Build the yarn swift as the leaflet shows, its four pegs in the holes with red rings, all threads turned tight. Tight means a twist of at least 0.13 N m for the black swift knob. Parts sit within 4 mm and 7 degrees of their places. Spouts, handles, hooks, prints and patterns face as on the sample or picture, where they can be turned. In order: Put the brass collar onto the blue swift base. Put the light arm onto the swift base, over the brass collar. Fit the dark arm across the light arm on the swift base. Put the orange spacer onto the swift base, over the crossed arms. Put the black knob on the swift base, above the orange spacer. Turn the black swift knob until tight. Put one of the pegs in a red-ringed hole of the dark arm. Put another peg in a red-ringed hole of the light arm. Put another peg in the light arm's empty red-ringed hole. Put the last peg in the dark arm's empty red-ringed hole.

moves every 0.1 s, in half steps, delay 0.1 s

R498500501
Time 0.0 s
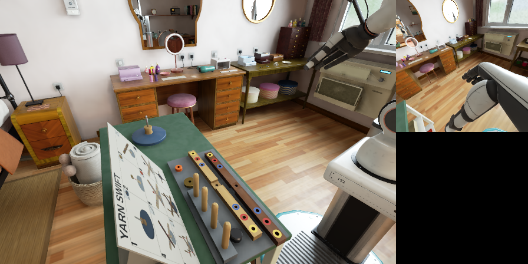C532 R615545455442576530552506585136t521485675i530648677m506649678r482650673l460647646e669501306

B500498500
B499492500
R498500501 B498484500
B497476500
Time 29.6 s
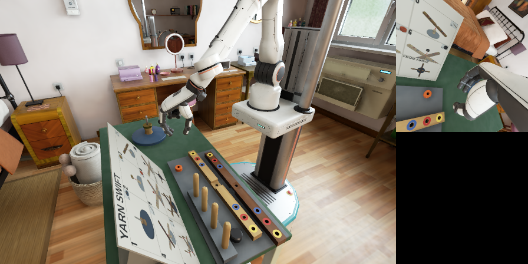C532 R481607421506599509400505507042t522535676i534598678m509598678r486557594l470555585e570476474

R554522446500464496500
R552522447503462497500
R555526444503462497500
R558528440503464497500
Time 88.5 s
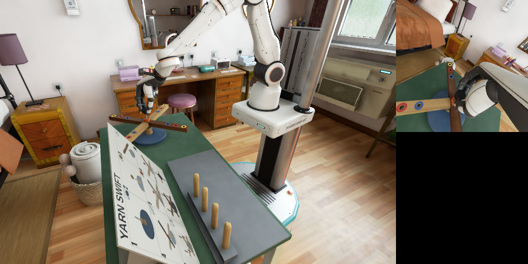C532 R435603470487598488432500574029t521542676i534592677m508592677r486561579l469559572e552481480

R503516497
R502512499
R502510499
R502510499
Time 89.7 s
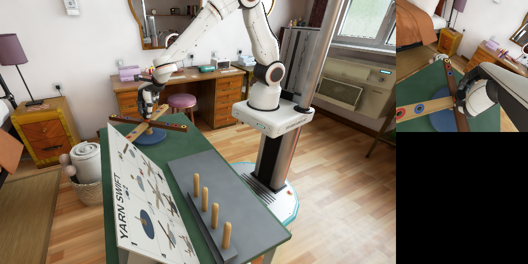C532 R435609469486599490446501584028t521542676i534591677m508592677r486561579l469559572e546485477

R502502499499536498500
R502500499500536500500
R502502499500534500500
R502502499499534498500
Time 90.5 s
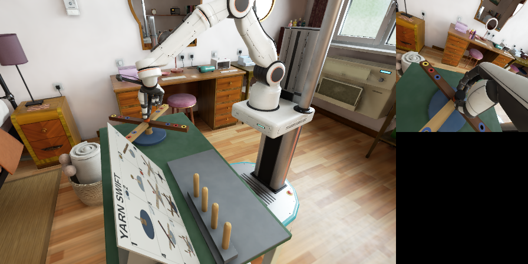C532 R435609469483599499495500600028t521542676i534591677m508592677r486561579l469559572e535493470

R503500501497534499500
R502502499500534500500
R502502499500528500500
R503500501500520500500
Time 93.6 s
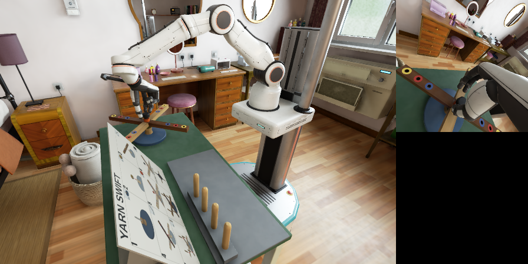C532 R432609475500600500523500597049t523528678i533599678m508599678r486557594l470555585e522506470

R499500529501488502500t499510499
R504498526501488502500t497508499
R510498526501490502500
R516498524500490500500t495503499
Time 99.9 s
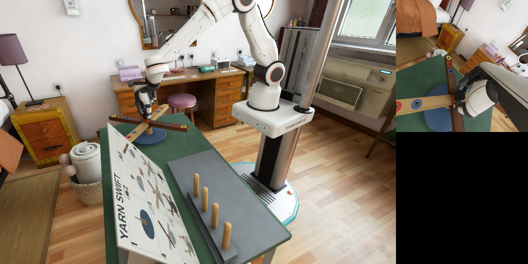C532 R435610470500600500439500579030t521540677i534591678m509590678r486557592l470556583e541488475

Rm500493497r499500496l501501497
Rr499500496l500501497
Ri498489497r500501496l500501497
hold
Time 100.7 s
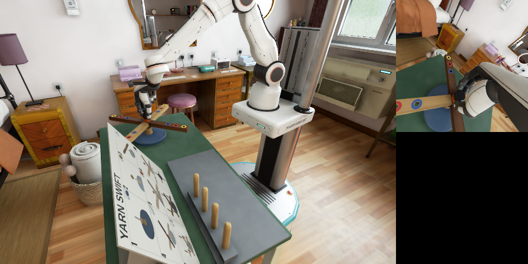C532 R435610469500600500439500579029t521540677i534591678m509590677r486558582l469559574e541488475

R503500501500524500500r500502498
R503500501500532500500t502519495m500492497r500502499
R501500502500534500500t502521495i498488497r500502499
R501500502500534500500t502523493i498487496m499491496
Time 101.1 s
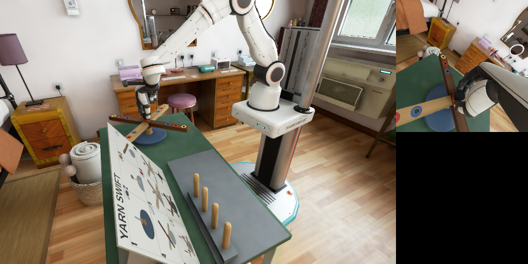C532 R435610469500600500453500589029t521540677i534591678m509590677r486560580l469559573e538490473

R501500502500534500500t503526493i497486496m499490496
R501500502499532498500t503526492
R503500501499526498500
R503500501500520500500
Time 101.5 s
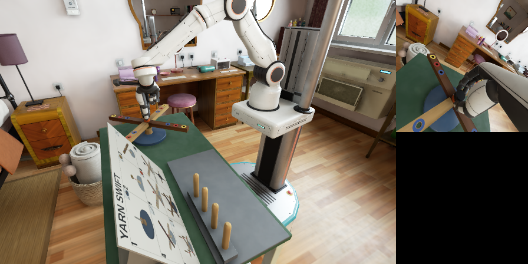C532 R435610469499600500477500597029t521540677i533590678m509590677r486561579l469559572e533495470

hold
hold
R501500502499506498500
R501500502499514498500
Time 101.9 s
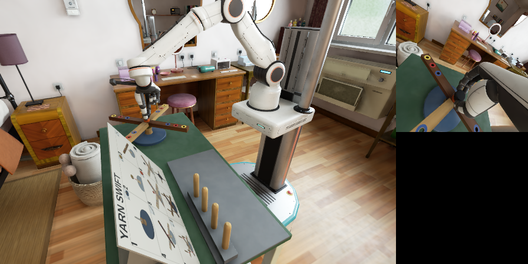C532 R435610469499600500486500599028t521540676i533591678m509590677r486561579l469559572e531496470

R503500501500520500500
R503500501500526500500
R501500502500528500500
R501500504500528500500
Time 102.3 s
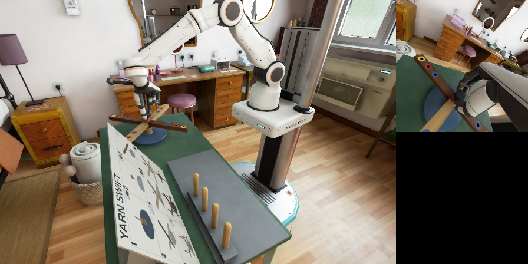C532 R435610469500600500501500600028t521540676i533591679m509590677r486561579l469559572e528500469

R501500504500528500500
R501498504499528498500
R501500504499522498500
R501500504500516500500
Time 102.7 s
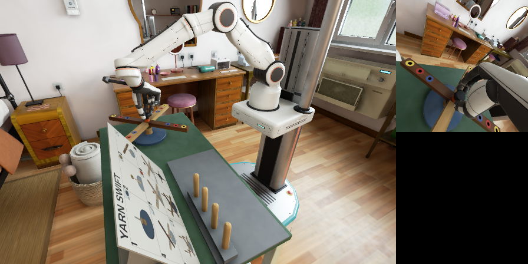C532 R435610469500600500524500597028t521540677i533590678m509590677r486561579l469559572e522506468

R503498503500510500500
hold
hold
R501500504498506501500
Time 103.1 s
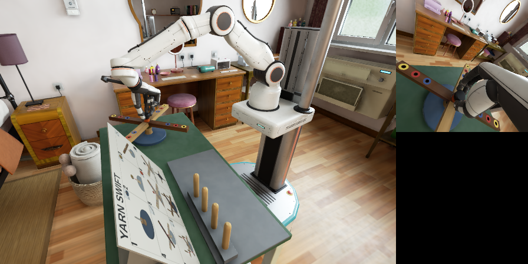C532 R435610469500600501530499595028t521540677i533590678m509589677r486561579l469559572e521507468

R501500504498512501500
R501498504500520500500
R501498504500526500500
R501500504500528500500
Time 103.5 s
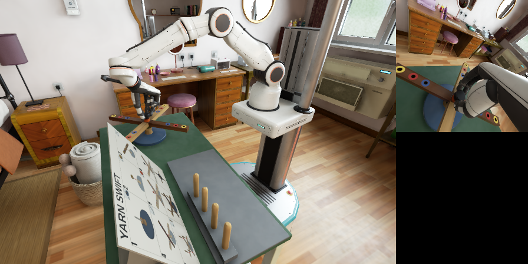C532 R435610469500600500541500591028t521540677i533590678m509589677r486561579l469559572e519510468

R501500504500528500500
R501500504500528500500
R501498504498528501500
R501498504497522499500
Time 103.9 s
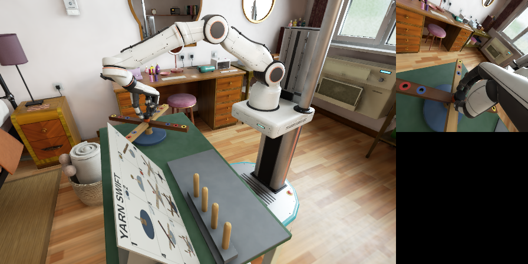C532 R435610469500600501559500581028t521540677i533590678m509589677r486561579l469559572e515516469

R501500504499516498500
R501500504500508500500
hold
hold
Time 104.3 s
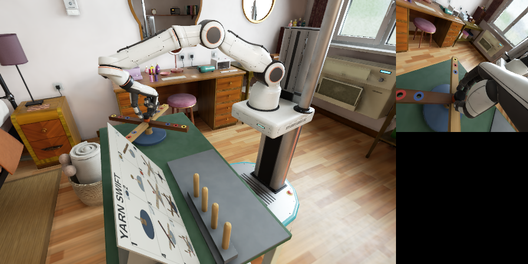C532 R435610469500600500567500574028t521540676i533590678m509589677r486561579l469559572e513519469

R503498503500500500500t503519495i499489497m500493498
Rt501507499i500496499m500498499
Rt500499500i500501500m500501500
Ri499502500
R501500504t500499500i499502500m500502500
Rt500499500i500503500m500503500
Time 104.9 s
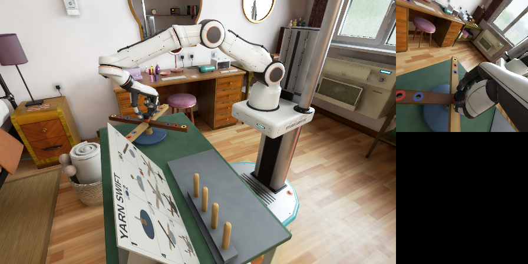C532 R435610469500600500567500574033t521537677i533592679m509591677r486561579l469559572e513518469

Rt500496500i500507500m500506500r500499502l500499502
Rt501495499m500507500r500496504l500499504
Rr500498508l500498504
Rt501500500r500499506l501498508
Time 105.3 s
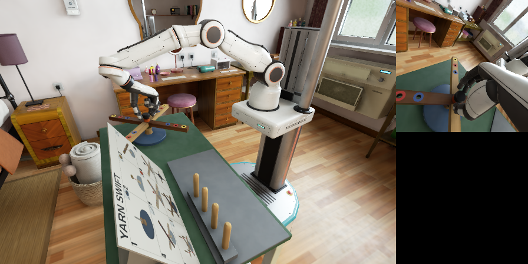C532 R435610470500600500567500574044t521533676i533599679m509598677r486558583l469558575e513518469

Rr500500504
R503496501r500500503l500501504
R503496503r500500503l501500502
R506496504r500500503
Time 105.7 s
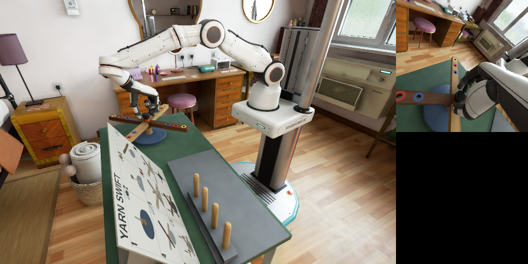C532 R435610470500600500567500574045t522533677i533599679m509599677r486557589l469557582e513518469

R507496506r500500503
R507494506r500500503l500499501
R507494508l500499501
R503494512500494500500t500503499
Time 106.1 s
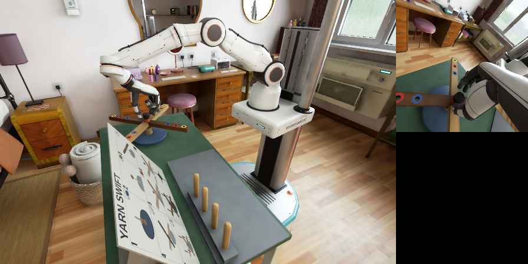C532 R436609471500600500567500574047t521531677i533599679m509599677r486557593l470556584e514517470

R495496515500484500500
R489496522500476500500t500507499
R489496526500472500500t500508499
R490496528501470502500t500509499
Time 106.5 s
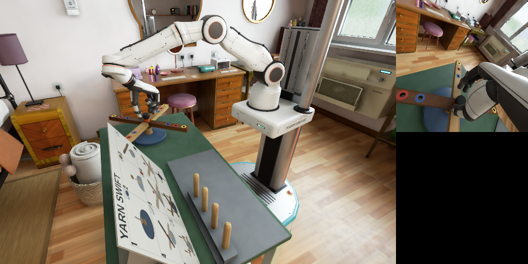C532 R434609474500600500556500583049t521528677i533599679m509599677r486557594l470555584e515514471

R494496528501470502500t500510499
R500496526500470500500t499510498
R503498525500470500500t497509498
R506498521501470502500
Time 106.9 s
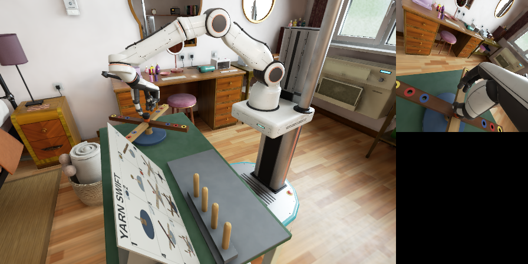C532 R433609481500600500534500594040t524538676i533599679m509599677r486557594l470555584e520507473

R509498518501468502500t496502500
R514498514502468499500t497499500
R515498511502470499500t498497501
R515498505501470502500t498496501
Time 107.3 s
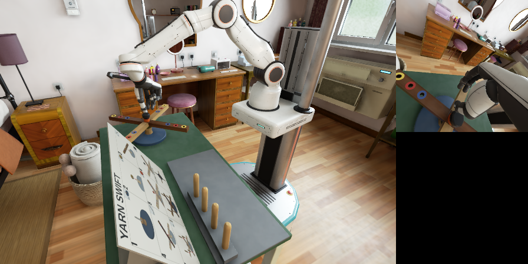C532 R434609484501600500514500599038t521540675i533599679m509599677r486557594l470555584e525501474

R517496500501470502500t499495501
R517496493500470500500t499495501
R514498488500470500500t500495501
R510500483500470500500t500495501
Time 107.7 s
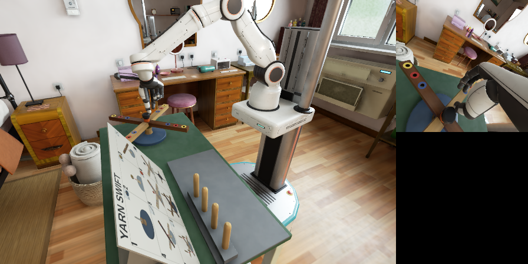C532 R437609484500600499492501600040t520537676i533599679m509599677r486557594l470555584e532494476

R509498479503470501500t500494501
R504498477501470502500t501492501
R500498474500470500500t502493501
R496498474500470500500t503494500
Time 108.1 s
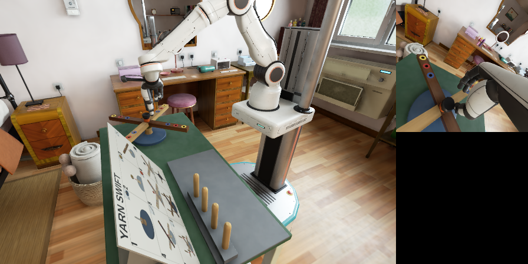C532 R438609480500600500469500595044t518534677i533599679m509599677r486557594l470555584e537490476

R491498473500470500500t504496500
R488496475500472500500t504498500
R487496477499472503500t504501500
R486498482499476503500t503502500
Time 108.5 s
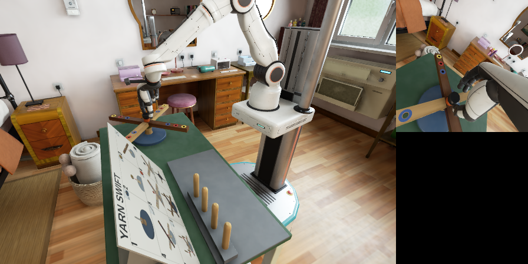C532 R436609474501600500448500586049t521528677i533599679m509599677r486557594l470555584e540488475

R488498487500482500500t502504500
R496500491500490500500t502504500
R505502491t502505500
R508502493t501505499
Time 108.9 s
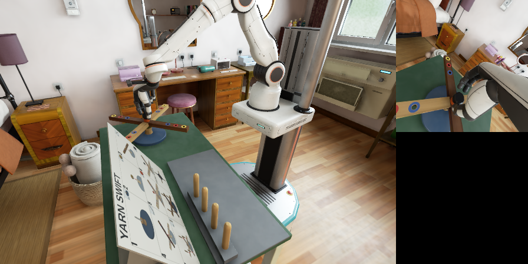C532 R434609471500600501438500579047t523531677i533599679m509599677r486557594l470555584e541488475

R507500495t499503500
R506500498t498500500
hold
hold
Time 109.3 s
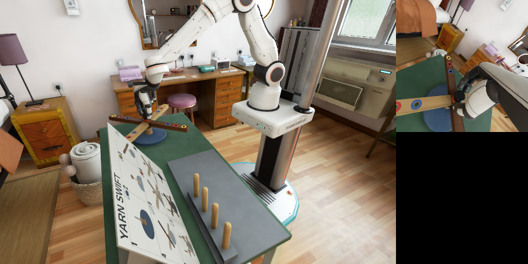C532 R435610470500600500439500579044t522534677i533599679m509599677r486557594l470555584e541488475

hold
Rt500505500i501493500m500496501
hold
Rt500505500i500493499m500495500
Rt499500500i500493500m500494500
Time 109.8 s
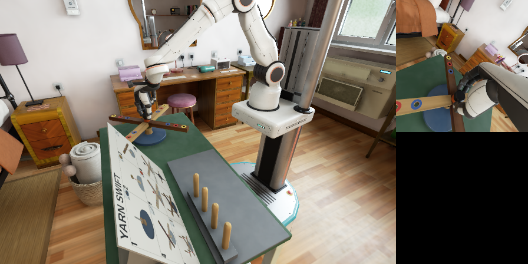C532 R435610470500600500439500579036t522537677i534593679m509595678r486557594l470555584e541488475

R503498501i500494500m500494500
Ri500500499m500495500
Rt500506499i499495499m500498499
Rt501516496i498491497m500495497r500500497l501501498
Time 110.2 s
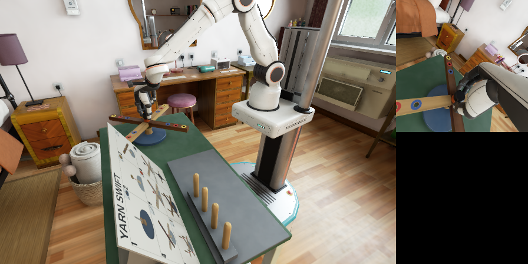C532 R435610470500600500439500579033t521536677i534590678m509590679r486557594l470555584e541488475

Rt501520495i498488497m500492496r500500496l501501496
Rr500500496
Rt501520495i498488497m499491497r500500496l501501496
Rt501521494i498487496r500500496l501501497
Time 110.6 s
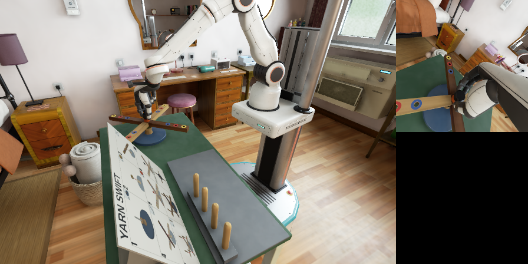C532 R435610470500600500439500579029t522539676i534589678m509590678r486557589l470556581e541488475

Rt502524494i498486496m500489496r499500496l500501497
Rt502525493r499501496l500500497
Ri498485496r500501496l500501497
Rr500501496l500501497
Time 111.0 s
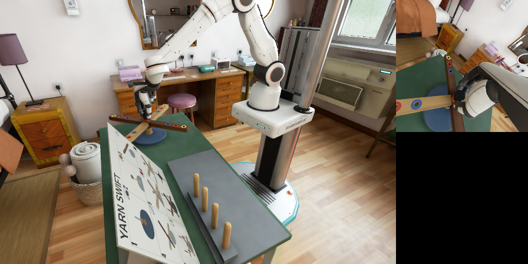C532 R435610470500600500439500579029t522539677i534589679m509590678r486558584l470557576e541488475

R502500499498504501500
R502500499498510501500i497486495r499502498l500501498
R502500499500520500500
R502500499499528498500
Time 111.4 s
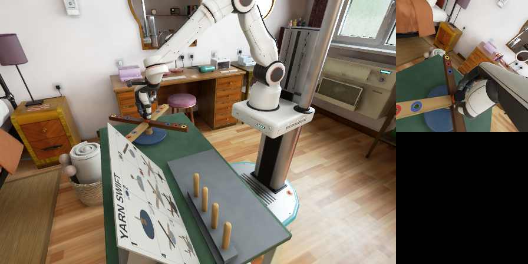C532 R435610470499600500443500582029t520539676i535588678m509590678r486559581l469559573e541488474

R504498500499532498500t504525493m499488495r500502498
R504498500500534500500
R504500500500536500500
R503500501499534498500
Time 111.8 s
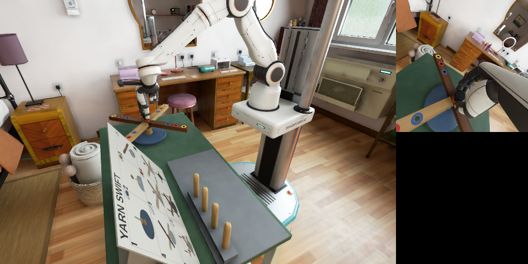C532 R435610470499600500465500594028t519539676i535588678m509590678r486561579l469559572e536492472

R503498501499530498500t507525493
R504498500500524500500
R504498500500516500500
hold
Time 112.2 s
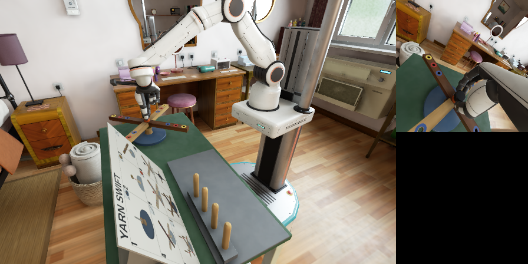C532 R435610470499600500484500599028t519540676i535588678m509590678r486561579l469559572e532496470

hold
R503498501500506500500
R503498501500514500500t509525493
R503498501499522498500
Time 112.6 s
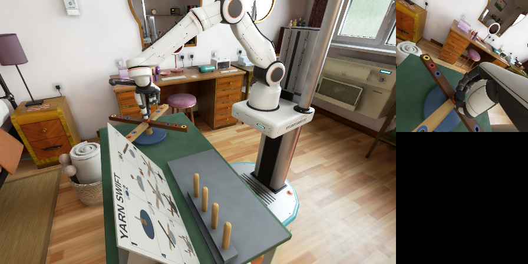C532 R435610470499600500489500599028t519539676i535588678m509590678r486561579l469559572e531497469

R503498501499526498500
R503498501500530500500
R504498500500530500500
R505498502498530501500t513525493
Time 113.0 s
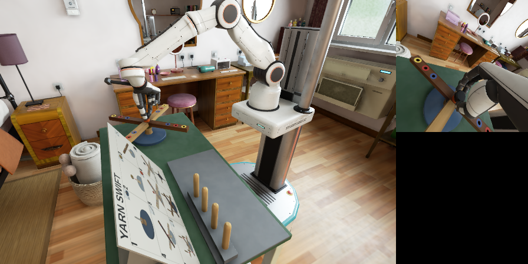C532 R435610469500600501510499599027t516540676i535587678m509590678r486561579l469559572e526502468

R505498502498530501500
R505498502499526498500t516524493i496488496
R506498500499520498500
R506498500500514500500
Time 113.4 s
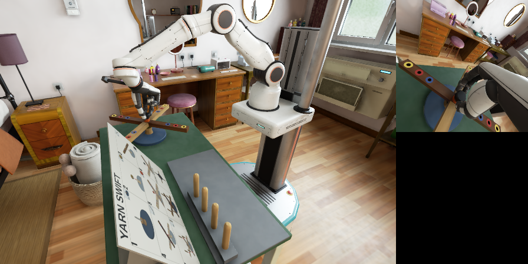C532 R435610470500600500525500597026t515541676i535586678m509591678r486561579l469559572e523506468

Rt518524493m499486494
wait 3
Rt510512497i498494498m499493497
Rt499500500i500499500m500499500
Rt500499500i500501500m500501500
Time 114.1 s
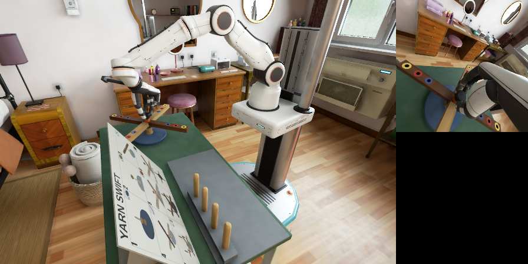C532 R435610470500600501528499596027t515541676i535586678m509591678r486561579l469559572e522507468

Rt500499500i500502500m500501500
R504498500t501498500i499502500m500502500
hold
Ri499500499
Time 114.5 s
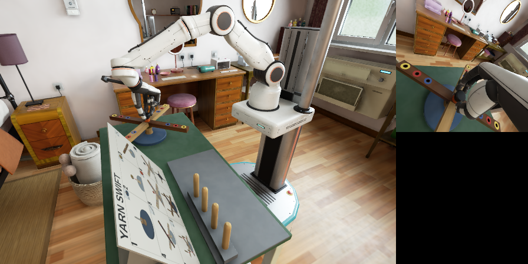C532 R435610470500600501529500596032t515538676i536590678m509593678r486561579l469559572e522507468

Rt500501500
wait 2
R503496501
R503494501
R502486499
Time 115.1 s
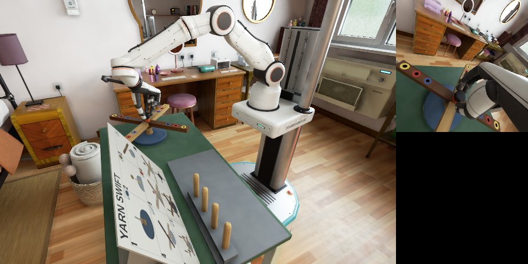C532 R435610470500600500530500595033t515538676i535591678m509594678r486561579l469559572e522507468

R502470499i500498500r501500500l499500500
R504454499
R505444496i500499500r500500501l500500501
R518444480t503500500i499504500r499496504l501500504
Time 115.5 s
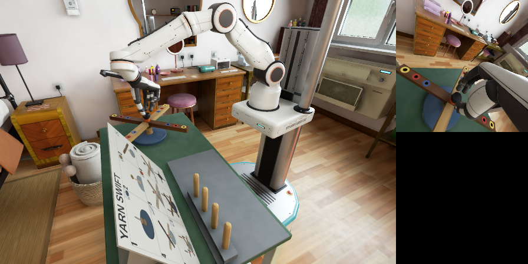C532 R436603469500600500530500595032t515538676i535589678m509594678r487561579l468559572e523505468

R539448452t504500500i499505500r499497509l502497507
R556460430501496502500t504500501r500498506l502495506
R562472419505488507500t503500501l501498506
R565486420508482510500r500500503l501500505
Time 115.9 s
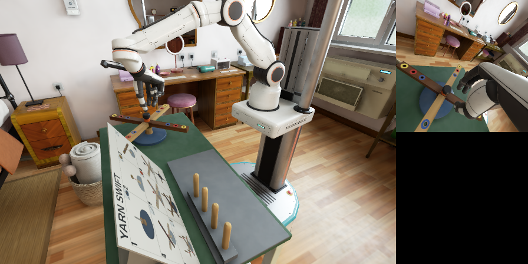C532 R444593458498600501527500596035t519538677i534594678m509594678r486558587l470555580e530499466

R565492420510476515500
R564496423509474518500r500500503
R561498426509472518500r500500503l500500501
R560502429509472518500r500500503
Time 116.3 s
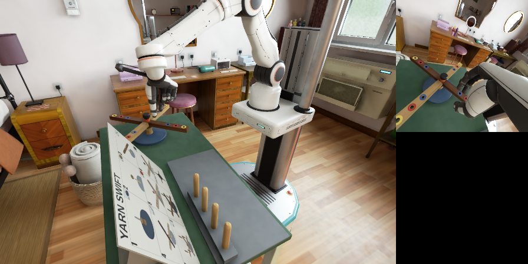C532 R458591439483598508507493600035t521538677i534594678m509594678r486558591l470556584e547489459

R560502429507472519500
R561504431506472519500
R561506431504472520500
R561508431504472520500
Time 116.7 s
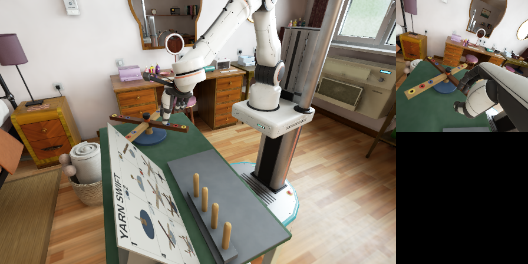C532 R469592425468594508489488599035t521538677i534594678m509594678r486558593l470556585e556486456

R557508432502472521500
R559510433502472521500
R558510436501472519500
R558510434499472520500
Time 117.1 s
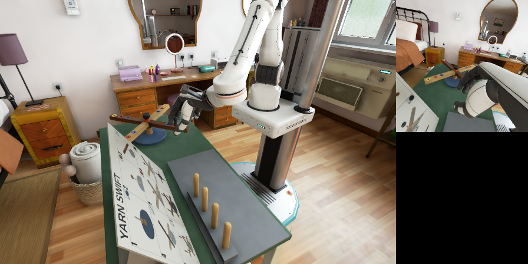C532 R482594407450587501469481593035t521538677i534594678m509594678r486558593l470556585e567485451

R558512434497472520500
R559514433497472520500
R562516430497472519500
R560518429495478515500
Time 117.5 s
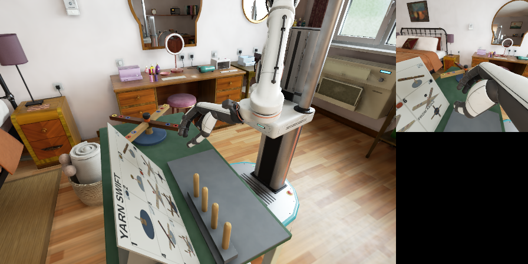C532 R493597393439579490455476586035t521538677i534594678m509594678r486558593l470556585e572486447

R559520427496486510500
R553520434498492505500
R544520444
R532520457
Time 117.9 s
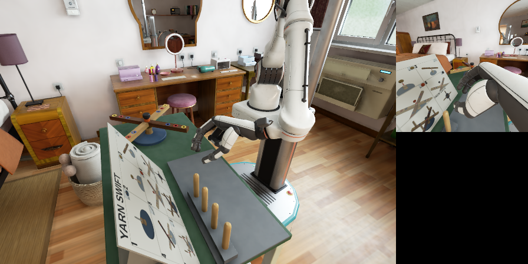C532 R506601375434573483449473582035t521538677i534594678m509594678r486558593l470556585e579493435

R520520475
R510516487
hold
hold
